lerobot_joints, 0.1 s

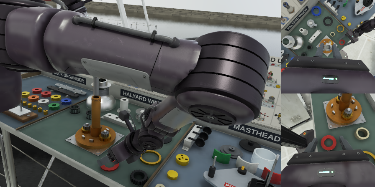R joints 83 84 -126 117 -27 19 -146, 338 -210 38, 9 70 -71, 99 -12 0, 75. L joints 119 23 -89 113 -69 11 -44, 432 -68 354, 29 -37 -88, -79 -61 0, 29. Torso joints 805. Base. Camera -148 -561 501, 82 44 -37, 50 -86 8
{"right_j1.pos": 83.4, "right_j2.pos": 83.8, "right_j3.pos": -125.6, "right_j4.pos": 117.0, "right_j5.pos": -26.6, "right_j6.pos": 19.3, "right_j7.pos": -146.1, "right_grip.pos": 68, "left_j1.pos": 119.4, "left_j2.pos": 23.2, "left_j3.pos": -88.9, "left_j4.pos": 113.1, "left_j5.pos": -68.8, "left_j6.pos": 10.7, "left_j7.pos": -44.5, "left_grip.pos": 26, "t1.pos": 804.8, "forward.pos": 0.0, "left.pos": 0.0, "turn_left.pos": 0.0}

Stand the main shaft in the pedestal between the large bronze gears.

{"right_j1.pos": 83.3, "right_j2.pos": 83.9, "right_j3.pos": -125.6, "right_j4.pos": 117.0, "right_j5.pos": -26.6, "right_j6.pos": 19.3, "right_j7.pos": -146.2, "right_grip.pos": 68, "left_j1.pos": 118.6, "left_j2.pos": 23.1, "left_j3.pos": -89.5, "left_j4.pos": 113.4, "left_j5.pos": -68.3, "left_j6.pos": 9.6, "left_j7.pos": -44.5, "left_grip.pos": 15, "t1.pos": 804.9, "forward.pos": -0.1, "left.pos": 0.0, "turn_left.pos": 0.0}
